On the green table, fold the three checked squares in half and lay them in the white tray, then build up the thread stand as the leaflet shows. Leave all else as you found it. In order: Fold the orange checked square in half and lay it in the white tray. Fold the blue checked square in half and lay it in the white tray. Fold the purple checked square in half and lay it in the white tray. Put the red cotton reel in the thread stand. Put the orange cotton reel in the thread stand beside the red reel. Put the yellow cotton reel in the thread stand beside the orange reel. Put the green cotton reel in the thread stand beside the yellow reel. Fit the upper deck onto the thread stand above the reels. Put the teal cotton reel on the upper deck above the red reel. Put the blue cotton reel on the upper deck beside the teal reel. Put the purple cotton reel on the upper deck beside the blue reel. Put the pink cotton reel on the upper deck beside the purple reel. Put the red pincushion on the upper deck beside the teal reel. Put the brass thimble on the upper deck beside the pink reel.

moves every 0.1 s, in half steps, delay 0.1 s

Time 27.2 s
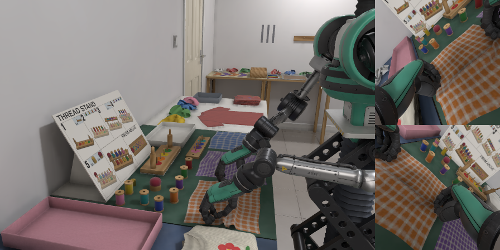C518 R537623470499600496401499510000t517549616i520560623m504566623r487567622l473569609e610574541 L524625421501600503593500462000t518449615i521439622m504434623r487432622l472429609e624571380

R502500499t499497502i500497500m500496500r500495500l500495500 Lm500495503
Ri500497500m500495500r500496500l500496500 Li500494501m500495502
Rt500503500i500497500m500495500r500497500l500497500 Lt500506501i500498500m500496502
Rr500497500l500498500 Lt500506501i500499500
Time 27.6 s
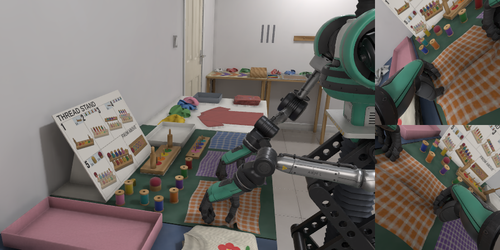C518 R537623470499600496401499510000t516545619i520557623m504563624r487561622l472563609e610574541 L524624421501600503593500462029t515474624i521429625m504431625r487429622l472426609e624571380

Rt500500501l500498500 Lt500507501i500501500m499495502
Rt500497502i501500500r500497500l500497500
Rt499495502i500501500m500498500 L497504500t500506500m499495501
Rt499494502i500502501r500498500 L496504501
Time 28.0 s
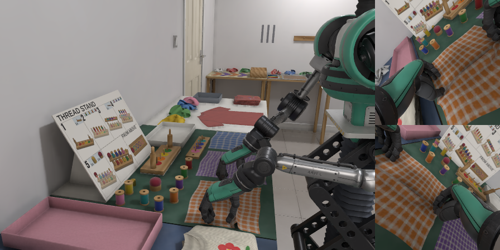C518 R537623470499600496401499510001t516544621i521557624m504562624r487558622l472560609e610574541 L524624421501600503593501462031t515476624i521429625m504431626r487429622l472426609e624571380

Rt499494502i500502501l500499500 L491504502t500506500m500494501
Rt500495502i500502501m500499501 L485504504
Rt500496501 L483504504m500494501
Rr500499500l500499500 L483504504t500500501
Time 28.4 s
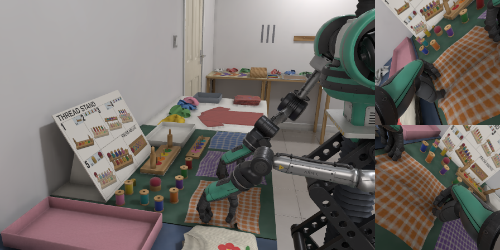C518 R537622470498600496401499510009t515537623i521559625m504562625r487557622l472558609e610574541 L522624422501600503593500462039t515483624i521430625m504429625r487429622l472426609e622572381

L481504505t499496500
L481504505t499494500
L483504504t499490500
Rt500499501 L487504503t500489499
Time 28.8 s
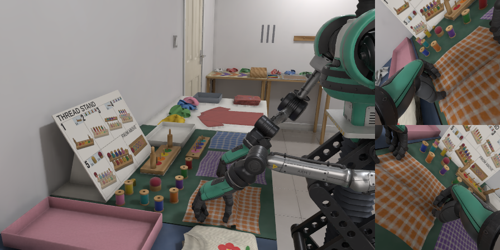C518 R537622470498600496401499510011t515535624i521559625m504562625r488556622l472558609e610574541 L519624423501600503593500462042t515485625i521430625m504427625r487429622l472426609e619572381

L491504502t500488499m500498501
Lt500488499
Lt500490499m500499501
Rr500499500
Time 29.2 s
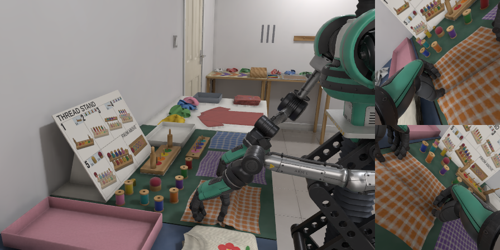C518 R537622470498600496401499510011t515535624i521559625m504562625r488556622l472558609e610574541 L518624423501600503593500462034t515478625i521430625m504428625r487429622l472426609e617573382

Lt501494499
Lm500498501
R501502502 L500502500t501500499i500499500r500499500
R501498502t500498500i500502501r500503500l500503500 L500496500t500504500
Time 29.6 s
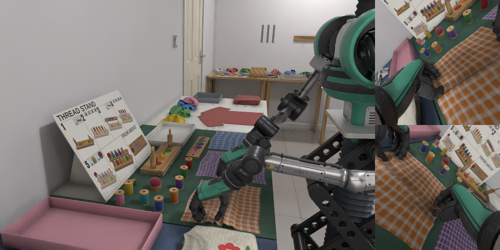C518 R537622470499600496401499510011t515535624i521559625m504562625r488555622l472558609e610574541 L517624423501600503593500462027t515471624i521430625m504429625r487429622l472426609e617573382

R501494502t500495500i500504501m500502500r500508500l500507500 L500488500t500508501i500497500m500495501r500497500l500498500
R500486500t500489500i500510500m500508500r500511500l500512500 L500480500t500509501i500496500m500493500r500496500l500496500
R500480500500500497500t500496500i500503500m500503500r500507500l500507500 L502478499m500498499r500497500
R499482498t500494500i500506500m500506500r500509500l501508500 L504480499t500506500i500496500m500498499r500496500l500495500
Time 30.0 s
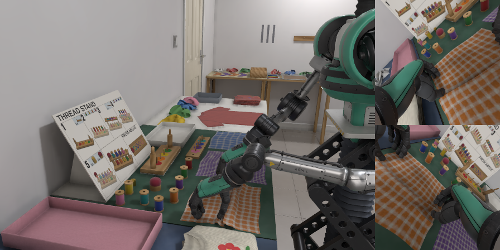C518 R537621470499600496401499510024t515528624i521566625m504566625r487564622l472567610e610574542 L517622423501600503593500462040t515479624i521426625m504423626r487425622l472424609e617573381

R500488500t500498500i500502500m500502500r500505500l501503500 L507486499i500497500
Rt500492500i500508500m500508500r500509500l500508500 L515492496
R502496499t500498500i500502500m500502500r500502500l500502500 L521496494
R503498497t500494500i500506500m500506500r500506500l500506500 L525500493
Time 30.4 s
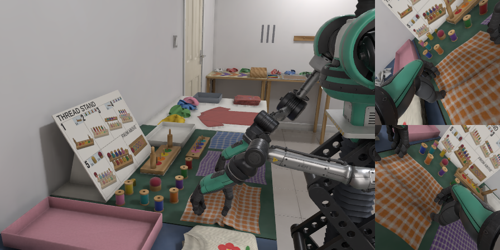C518 R537619470500600497401501510034t515522624i521571626m504572625r487572622l472574610e609574541 L519619423501600503593500462046t515484624i521423625m504423625r487422622l472420610e618572380

Rt500494500i500505500m500505500r500505500l500506500 L522502495
R504504499 L516506495
R503506500t500497500 L509512495
R503508500i500501500 L505514496
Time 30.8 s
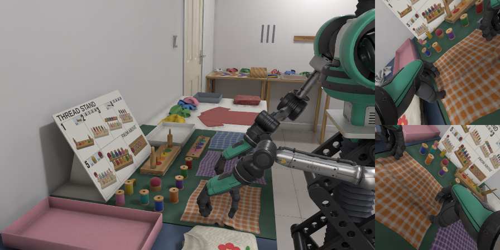C518 R538619470500600497401501510045t515517624i521577626m504577625r487577622l472580610e609574541 L523620421501600503593500462046t515484624i521423625m504423625r487422622l472420610e623571379

R500508500 L503512500
hold
L500502500
hold
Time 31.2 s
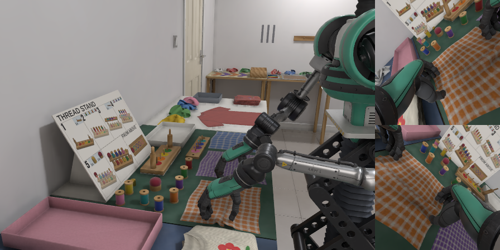C518 R538620470500600497401501510046t515516624i521577626m504577625r487578622l472580610e610574541 L524622421501600503593500462046t515484624i521423625m504423625r487422622l472420610e623571379

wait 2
R500502500 L500502500
R500504500 L500506500
R500508500 L501508502
R500508500 L501508502
R502508499 L500508500
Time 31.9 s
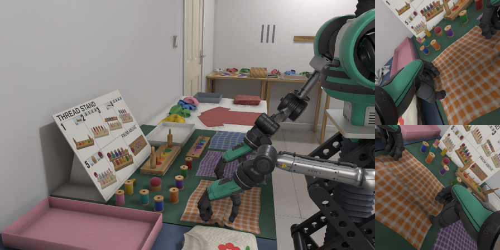C518 R538621470500600497401501510046t515516624i521577626m504577625r487578622l472580610e610574541 L524623421501600503593500462046t515484624i521423625m504423625r487422622l472420610e623571380

R502508499 L500508500
R502508499 L500508500
R500508500 L500508500
R500508500m500501500 L500510500
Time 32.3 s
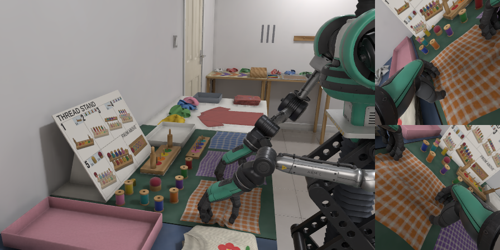C518 R538622470500600497401500510046t515516624i521577626m504577625r487578622l472580610e610575541 L524624421501600503593500462047t515484624i521423625m504423625r487422622l472420610e623571380

Rt500502500i500498500m500499501r500498500 L500508500t500498500i500502500m500501500r500502500
Rt500506500i500495500m500496501r500495500l500497500 Lt500494500i500505500m500505500r500505500l500504500
R501508502r500495500 Lr500505500
Rt500505500i500494500m500495501r500495500l500497500 Lt500495500i500505500r500505500l500504500
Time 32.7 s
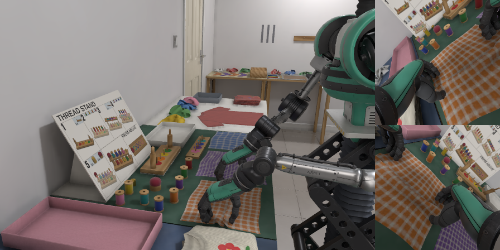C518 R538622470499600497401500510044t515517625i521576626m504576625r487576622l472580610e610575541 L524624421501600503593500462045t515484624i521425625m504423625r487424622l472420610e623571380

Rt500505500i500494500m500501500r500494500l500497500 Lt501500500i500505500m500505500r500505500l500504500
Ri500494500r500494500l500497500 Li500505500m500505500r500505500l500504500
Rt500505500i500494500r500494500l500497500 Li500505500m500505500r500506500l501504500
Rt500505500i500494500r500494500l500496500 L502506499i500505500m500505500r500506500l501505500
